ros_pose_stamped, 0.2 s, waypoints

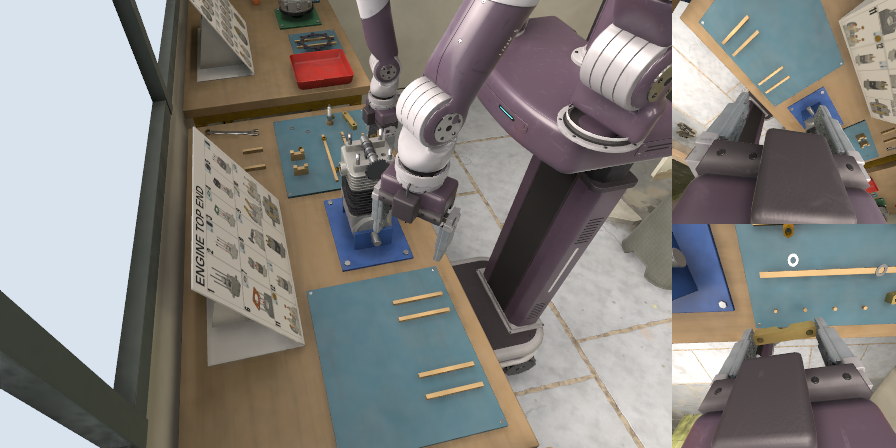R 300 -211 82, 1 0 -100, 15 -99 0, 83. L 398 268 282, 0 0 -100, 70 -72 0, 94. Base. Camera 587 657 787, -12 -65 -75, -98 21 -2
right_pose: {position: {x: 0.3001, y: -0.2112, z: 0.0822}, orientation: {x: -0.997, y: -0.076, z: -0.005, w: 0.001}}
right_gripper: {position: 0.0834}
left_pose: {position: {x: 0.3985, y: 0.2680, z: 0.2823}, orientation: {x: 0.927, y: 0.375, z: 0.001, w: 0.000}}
left_gripper: {position: 0.0940}
base: {forward: 0.0000, left: 0.0000, turn_left: 0.000}

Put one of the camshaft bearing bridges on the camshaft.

right_pose: {position: {x: 0.3101, y: -0.1917, z: 0.1150}, orientation: {x: -0.988, y: -0.152, z: 0.000, w: 0.001}}
right_gripper: {position: 0.0775}
left_pose: {position: {x: 0.3985, y: 0.2682, z: 0.2823}, orientation: {x: 0.927, y: 0.375, z: 0.002, w: 0.001}}
base: {forward: -0.0001, left: 0.0000, turn_left: 0.000}
